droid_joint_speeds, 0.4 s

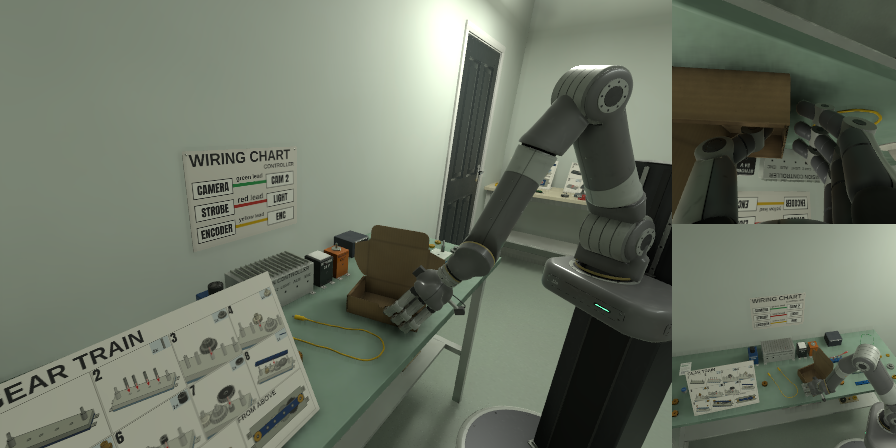R joints -9 30 -16 135 47 -24 -91, 558 -144 48, 48 -39 -79, 62 78 -1, 27, tips 0 -26 176, 30 24 178, 0 24 178, -30 24 178. Torso joints 780. Base. Camera 928 564 563, -23 -92 -31, -97 23 3

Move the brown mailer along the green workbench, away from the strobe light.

[0.00, 0.00, 0.00, 0.00, 0.00, 0.00, 0.00, 0.93, 0.000, 0.014, 0.000, 0.000, -0.014, 0.000, 0.000, -0.014, 0.000, 0.000, -0.014, 0.000, 0.000, 0.000, 0.000, 0.000]
